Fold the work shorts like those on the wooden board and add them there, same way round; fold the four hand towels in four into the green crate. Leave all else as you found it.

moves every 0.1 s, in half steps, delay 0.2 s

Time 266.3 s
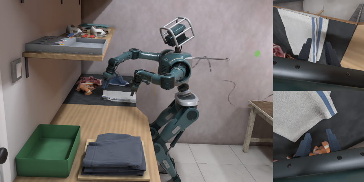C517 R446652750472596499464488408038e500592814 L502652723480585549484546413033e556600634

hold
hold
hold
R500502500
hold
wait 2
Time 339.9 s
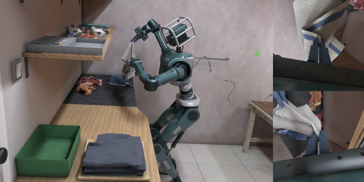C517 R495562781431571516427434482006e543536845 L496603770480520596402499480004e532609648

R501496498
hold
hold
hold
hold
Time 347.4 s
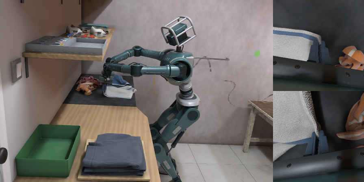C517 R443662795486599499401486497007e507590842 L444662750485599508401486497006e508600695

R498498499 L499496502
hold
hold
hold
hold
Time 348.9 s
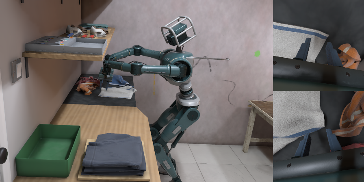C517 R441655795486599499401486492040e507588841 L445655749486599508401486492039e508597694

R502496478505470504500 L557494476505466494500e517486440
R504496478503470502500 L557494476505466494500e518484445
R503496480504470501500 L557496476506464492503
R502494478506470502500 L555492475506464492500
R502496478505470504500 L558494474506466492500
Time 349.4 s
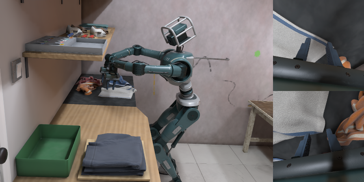C517 R441653789484599500408485465040e506587838 L459652742488599509408492461040e511593679

R502496478503470502500 L557492476505466494500
R503496477504470501500 L554494479505466494500
R506502469506470502500 L546500493502468494500
R507506462508466503500 L536506506499470494500
R508508458508464503500 L533510513498470496500
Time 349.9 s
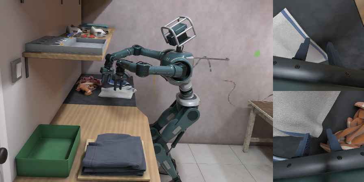C517 R442652783483598500422486439040e506587835 L475651736490599510426500433042e517592666

R508508458506466502500 L533510513498470496500
R509508456506466502500 L534510512498472496500e497492508
R507508455508466503500 L534510512498472496500
R507508455508466503500 L535510514498472496500
R509508456508464503500 L535510514498470496500
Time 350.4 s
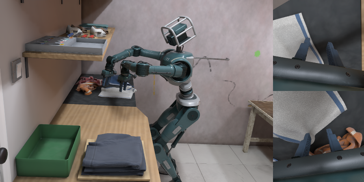C517 R444654771480598500446489416040e504588828 L484653739491599506447500415042e517591666

R509508456506464502500 L533510513498470496500
R509508456506466502500 L534510512498472496500
R509508456508466503500 L534510512498472496500
R509508456508464503500 L534510512498470496500
R508508458508464503500 L533510513498470496500
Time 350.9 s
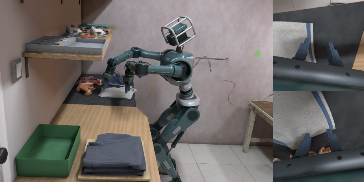C517 R446656759478597500477495403040e503590819 L493656743494600502473500404042e515591669

R506508459506468502500 L531508512500474497500
R505504474504480501500 L519504508500484497500
L508502503
R499500502
hold
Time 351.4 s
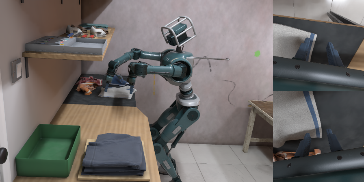C517 R448658750476597499503500400040e504591811 L500658745497600500494499400042e514592672

R494504501502502501503 L499502502503500500500
R476520504506508505500 L490520510507502498500e499506502
R453538509512514507500 L481540518512506497500e498526503
R440546512514518508500 L478548521515508494500e497536500
R446544511514518508500 L481546521515506494500
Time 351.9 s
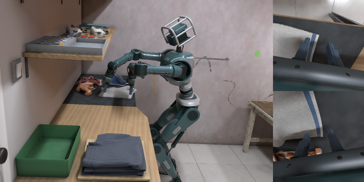C517 R444661751474596504499503400043e504593808 L499661747498600503493503400042e514593672

R469534507 L489534514510504497500
R490522503503504502500 L496524505
R498518503 L500520500
R500518500 L500518500
L500510500
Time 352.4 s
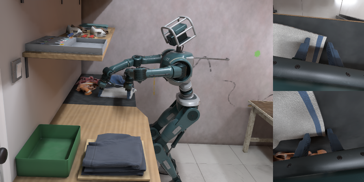C517 R435670753471595514488511401043e507603793 L496671750501599512489512401042e513601672

R500512500500500500500
R500512500500500500492 L500510500501500498493
hold
hold
hold
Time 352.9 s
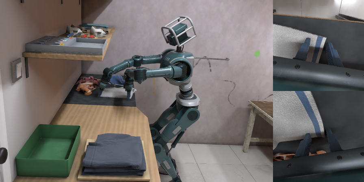C517 R435671752469594513488510401036e507604793 L496672750501599511489511401037e513602673

R501510506502500497490 L501508506503500500492
R501512506502500497490
L501508506503500500497
R499510507
R499510507503500500492 L501508506503500500492
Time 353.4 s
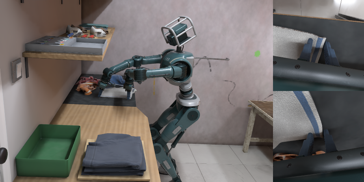C517 R435671752470595513489510401026e507604792 L496672750501599511489511401027e513602673

hold
hold
hold
hold
hold
R499502502500500500503 L499502502500500500500
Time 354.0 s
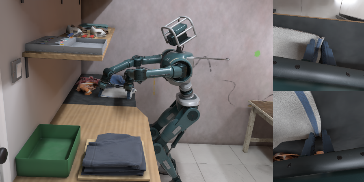C517 R435671752470594514489511401019e507604793 L496672750501599511489511401019e513602673

hold
hold
R499502502 L498502499500500500503
L498502499500500500503
R499504502500500500490 L500502500500500500492
R500510503501500498490 L500506500500498500490
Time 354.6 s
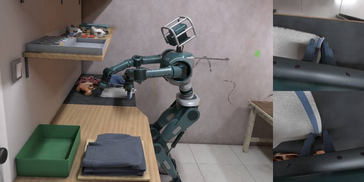C517 R435671752470594513489511401021e507604793 L496672750501599511489511401021e513602673

R502512504501500498491 L500510500501498498491
R501512498500500497494 L500510497498500499494
R500512497500500497495 L499510494498500499495
L499510492
hold
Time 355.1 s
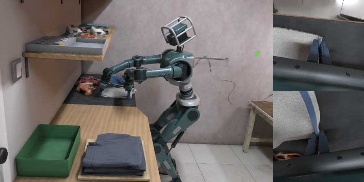C517 R435671754471594515488512401006e507604793 L496672751501599512489512401005e513602673

hold
R501512493497498500490 L499510492496500499490
hold
hold
R501512493498500499500
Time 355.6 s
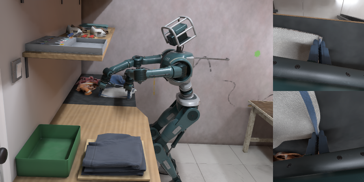C517 R435671754470594515489512401005e508604792 L496672751501599512489512401004e513602673

hold
hold
R502498494496494499500 L499494492496496502500
R504482495492490501500 L499476494495492503500
R504468498490490500500 L499462502495490506500
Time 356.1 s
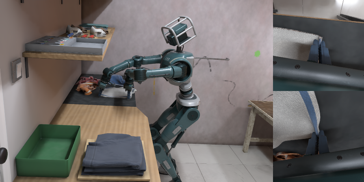C517 R435671754470594515489512401005e508604792 L496672751501599512490512401004e513602673

R505458504492492501500 L500456503495492506500
R509450507490498500500 L507450495493500505500
R516442512487508500500 L513442490492508504500
R519436518487512500500 L516436490491512505500e503454500
R519436518488512499500 L516436490489514507500e504448501
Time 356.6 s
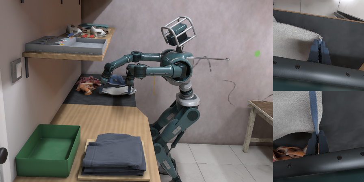C517 R437660754469595505494504400005e504596804 L497660750495600507493506400004e513596673

R520436516488514499500 L516436490491514505500
R522436517488516499500 L517434488491514505500
R531428525489520501500 L520428480492522507500
R544424532489526501500 L527424475495528506500
R550420534489530501500 L531422473495532506500
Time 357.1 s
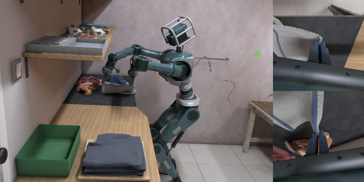C517 R443642759469595499480493402005e504584818 L501642747489599500479498402004e515584672

R548424535490532500500 L528424474493532505500
R545432533491528498500 L520432478493528505500
R542442528493526499500 L515442481495526503500
R539448525492524501500e523464533 L512448481495524503500
R538448522492524501500e525464533 L512448481495524503500
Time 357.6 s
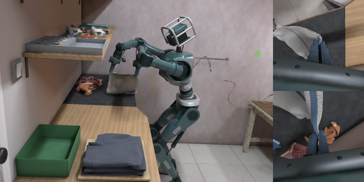C517 R456622768467594498456483412005e510571834 L508622740483599499453491412004e521574666

R540448524492524501500 L512448481496524505500
R541446525493524499500 L512448481496524505500
R546440526491528498500 L509442482493528505500e521474489
R555434528488532499500 L508434483492532504500
R559432528488532499500 L509432482492534504500e523470493
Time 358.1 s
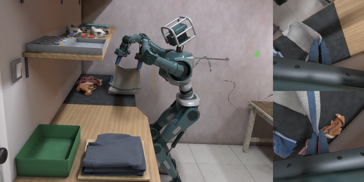C517 R467607775466594499437476426005e516562843 L511607735479598499435486425004e526569661

R560434527488532499500 L508432481492534504500e533460490
R561434525490532497500 L504432482489534504500e541450494
R563432524490534497500 L503432487489534504500e542448498
R564432522490534497500 L503432490491532505500e538456500
R564432519490532497500 L501434488492532504500e533464500
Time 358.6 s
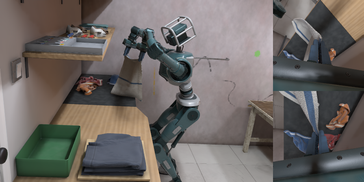C517 R484589782466594498418470451005e526553851 L513589730475597499416478451004e534559659

R556438516490528497500 L499440492492530504500e529466505
R550444511492526497500 L498444496492526504500e528468509
R547448509492524497500 L498448499492524504500e526468513
R546448506492524497500 L497448498492524504500e526470513
R545446507491524498500 L497446498492524504500e523472513
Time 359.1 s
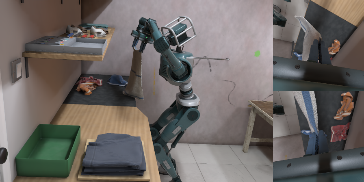C517 R500572786468595499408469478005e536546855 L513572728471596499407472478004e543548660

R542450508493522499500 L497450498493522502500e515480514
R526470505496514499500 L498470499496514502500
hold
R498500499
hold
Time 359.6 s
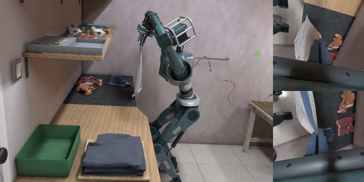C517 R510560788469595498405469496005e544540854 L513560727469595499405469496004e548542663

hold
B497498500
B488491501
B477483501
B467476501
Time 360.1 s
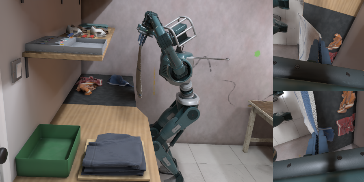C517 R510561788469595499405469496005e544540854 L513561728469595499405469495004e548542663

B462473502
B463473502
R500500500 B470478502
B480485501
B491494500
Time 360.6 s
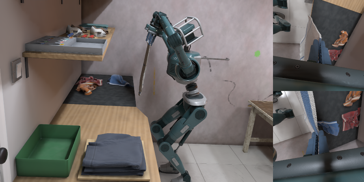C517 R528560802469595498405469495005e560540867 L532561741469595499405469495004e565542676

hold
hold
hold
hold
hold
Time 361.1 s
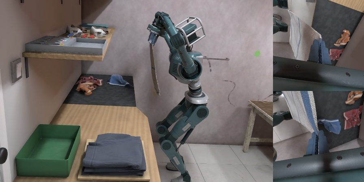C517 R531561804469595498405469495005e565540871 L535561744469595499405469495004e571542680

hold
hold
hold
hold
hold
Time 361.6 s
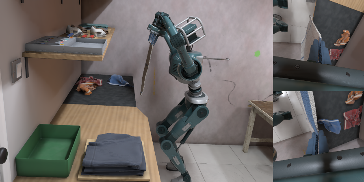C517 R532561804469595498405469495005e565540871 L535561744469595499405469495004e571542680

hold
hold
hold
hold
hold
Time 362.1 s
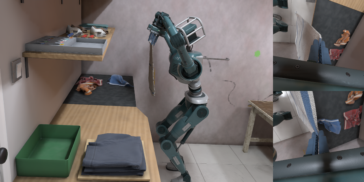C517 R532561804469595498405469495005e565540871 L535561744469595499405469495004e571542680

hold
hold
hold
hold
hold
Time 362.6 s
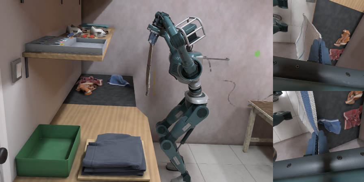C517 R532561804469595498405469495005e565540871 L535561744469595499405469495004e571542680

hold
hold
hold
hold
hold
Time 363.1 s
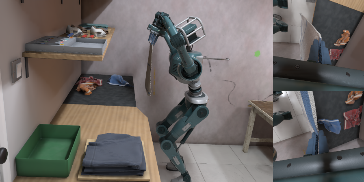C517 R532561804469595498405469495005e565540871 L535561744469595499405469495004e571542680

R497506500 L497506500
R481536498499500504500 L480536500499502504500
R463568499499502507500 L461568498499502507500
R456584498499502507500 L451584497499502507500
R454582497498500509500 L450582499500500510500e484530482
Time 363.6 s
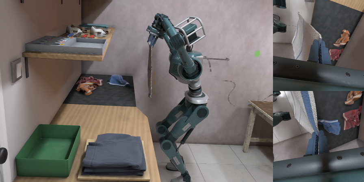C517 R529566804467594498406467495005e564541872 L532566744467594498406467495004e570544679

R444562497498500509500e481522508 L443562498500500510500e482522491
R434542497498500509500 L432542495498502509500e478520498
R427534496498500509500 L425536495499502507500
R424534496499500507500 L424534496499500507500
R417528496499500507500 L417528496501500508500
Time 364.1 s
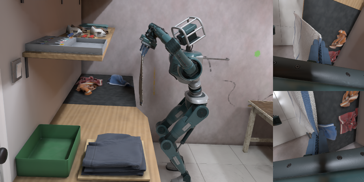C517 R513583803460592498408460496005e557548875 L516583743460592498408460496004e564551676

R408524494501500508500 L408524494500500510500e472516516
R404522493500500510500 L404522493498500509500e471514521
R405524494498500509500 L405522494498500509500e470516522
R417528496498500509500 L417526496499500507500e472518519
R430532496 L428532497499500507500
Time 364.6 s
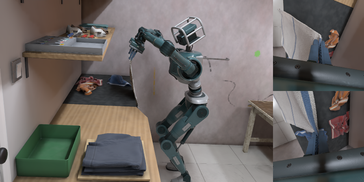C517 R489591802455589498411455496005e549554870 L492591742455589498411455496004e555557679

R437532496499500507500 L436534498499500507500
R437534496 L437534496499500507500
R435534495498500506500 L437534496501500506500
R435536495499500507500e479518476 L436536498501500506500
R437542496 L437542496499500507500
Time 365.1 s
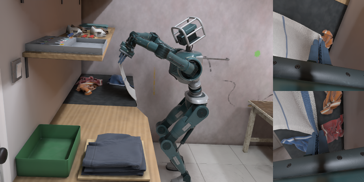C517 R470600801451587498413451496005e541560864 L472600741450587497413450496004e548563685

R438548498498500506500 L437548496499500507500
R438550498498500506500 L437550496501500506500e477526523
R438550498499500507500 L438550498501500506500
R442552496499500507500 L442550496499500507500
R445554495 L444554497499500507500
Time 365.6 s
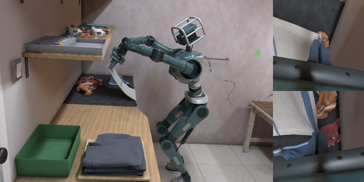C517 R452612801447585497415447496005e534567857 L455612741447585498415447496004e541570691

R444554497501500506500 L446554498499502507500
R448550498499500507500 L451550497
R470530499 L470530499
R490508500 L490508500
hold
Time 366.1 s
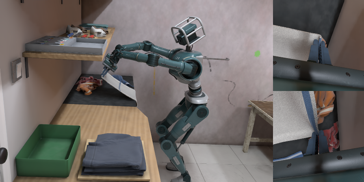C517 R438627800443582497418443496005e528578848 L441627740444583498417444497004e535580698

L500498500500498503500
hold
L500500500
hold
hold
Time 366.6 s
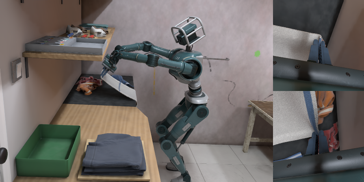C517 R437627800443582497418443496005e528579848 L440627740443582498418443496004e534581699

hold
R498498499 L498498499
hold
hold
hold
hold
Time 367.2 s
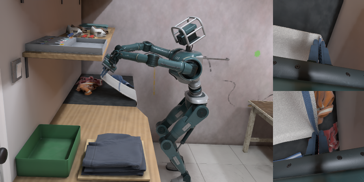C517 R437626800443582497418443496005e528579847 L440627740443582498418443496004e534581699

hold
hold
hold
hold
R500500500
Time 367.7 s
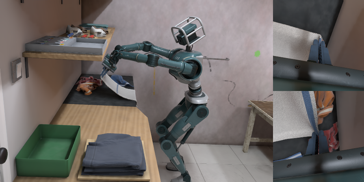C517 R437627800443582497418443496005e528579847 L440627740443582498418443496004e534581699

hold
hold
hold
hold
hold
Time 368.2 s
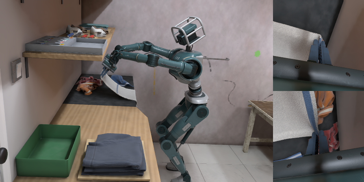C517 R437627800443582497418443496005e528579847 L440627740443582498418443496004e534581699

hold
hold
hold
hold
hold
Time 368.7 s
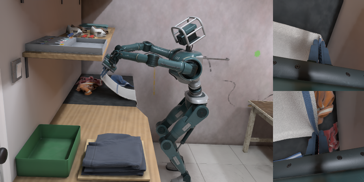C517 R437627800443582497418443496005e528579847 L440627740443582498418443496004e534581699

hold
hold
hold
hold
hold
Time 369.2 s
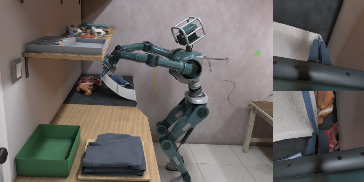C517 R437627800443582497418443496005e528579847 L440627740443582498418443496004e534581699

hold
R473502499501500506500 L471504498499500504500
R448506498501500508500 L448506498499500507500
R460508496 L460506499
R486500499499500504500 L486500499499500504500
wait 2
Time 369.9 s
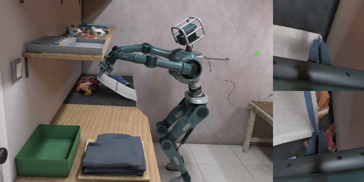C517 R430628799441581497420441496005e526582841 L433628739441581498419441496004e532585705

hold
hold
R539496502500500500500 L539496502500500500500e514476463
R579494503500500497500 L578494505501500498500e527462430
R596492507 L596492504500500497500e532466426
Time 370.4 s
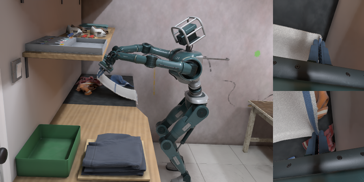C517 R430627799440580497420440496005e526582842 L433627739440580497420440496004e532584705

R595492506501500496500 L596494504501500496500e531470438
R593496504 L593496504501500496500e532474446
R593498504500500497500e527470547 L593498504e531478453
R586516507500500500500e524480541 L585516505e526490460
R578534505500500503500 L578536505500500503500e520502465
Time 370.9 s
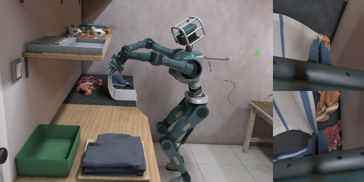C517 R453626800441581497419441496005e533573859 L456626740441581497419441496004e540575687

R572546503499500504500 L573548504501500506500e517508468
R572548503498500506500 L572548503499500507500
R572554503498500509500 L570554504498500509500
R568562505500500510500 L568562505500500510500
R566566503500500510500 L565566505500500510500
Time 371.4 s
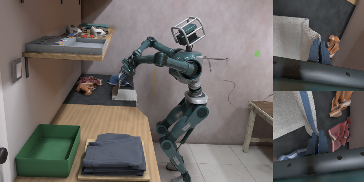C517 R475634801439579497421439496005e538571869 L478635741438579497421438496004e546576678

R562562502499500512500 L559560503500500510500
R537536501 L536538503499502507500
L512514501
R500502500
hold
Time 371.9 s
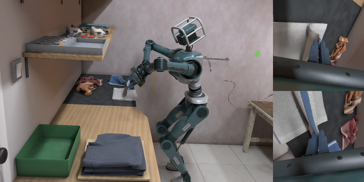C517 R491650802432573496427431497005e537579872 L493650742432573497427432497004e546584675

L500498500
hold
R510508500500500503500e498498496 L510508500
R532526502499500504500 L530526501499498504500
R546538503499500507500 L544540502499500507500e491524508
